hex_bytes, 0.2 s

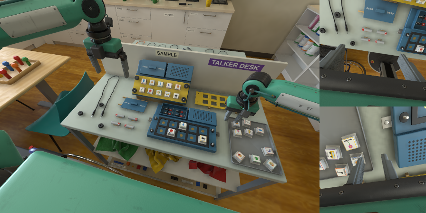R 337 504 353, -1 100 -1, -96 0 29, 36. L -184 295 428, 0 100 0, 97 0 -26, 110. Base. Camera 571, 0 76 65, 100 0 0

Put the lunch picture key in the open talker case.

77269C8557ED808811AC3800800800800800800000800800800
